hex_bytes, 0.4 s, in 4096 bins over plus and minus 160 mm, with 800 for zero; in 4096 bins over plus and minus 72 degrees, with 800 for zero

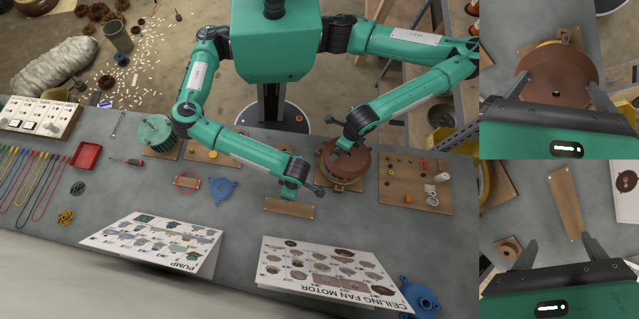R 89 877 229, 0 100 0, -38 0 -93, 80. L 299 867 387, -1 100 0, 67 0 74, 109. Base. Camera 1810, -11 92 38, 99 12 0

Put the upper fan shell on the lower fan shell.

8008008008008008004587FC7FF88F7FF7DD800187800800800
